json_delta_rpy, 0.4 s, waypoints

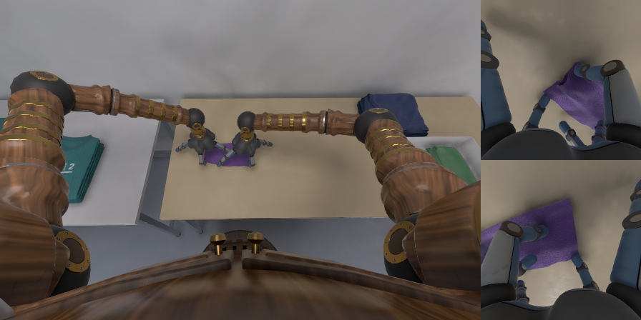R 590 -44 819, 2 0 -100, -93 -38 -2, 73, tips 0 -47 179, 146 0 158, 0 46 179, -146 0 157. L 612 162 818, 1 0 -100, 99 -10 1, 77, tips 0 49 178, 146 0 158, 0 -48 178, -146 0 158. Base. Camera 105 -1 1701, 46 -2 -89, -3 -100 0

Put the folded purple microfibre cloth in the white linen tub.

{"right": {"position": {"x": -0.6, "y": -0.1, "z": -3.4}, "rotation": {"roll": 0.2, "pitch": -0.4, "yaw": 0.0}, "grip": 0.42, "index": {"index_x": 0.3, "index_y": 0.0, "index_z": -0.3}, "middle": {"middle_x": -1.0, "middle_y": 7.7, "middle_z": 2.5}, "ring": {"ring_x": 0.2, "ring_y": 0.0, "ring_z": 0.4}}, "left": {"position": {"x": 0.6, "y": -0.5, "z": -0.6}, "grip": 0.41, "thumb": {"thumb_x": 0.0, "thumb_y": 0.1, "thumb_z": 0.5}, "index": {"index_x": -0.5, "index_y": 0.0, "index_z": -0.4}, "middle": {"middle_x": 0.4, "middle_y": -2.5, "middle_z": 1.1}, "ring": {"ring_x": 0.9, "ring_y": 0.0, "ring_z": 0.3}}, "base": {"forward": -112.3, "left": -0.9, "turn_left": -0.1}}
